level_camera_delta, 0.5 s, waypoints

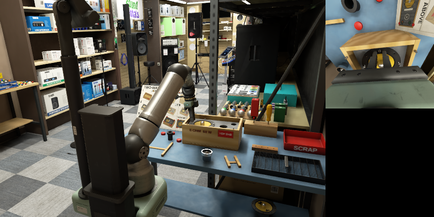R 161 529 1412, 13 99 -6, 40 0 92, 15. Base. Camera 655, -1 31 95, 100 4 0

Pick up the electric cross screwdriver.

R500426501500500500500 B500500500
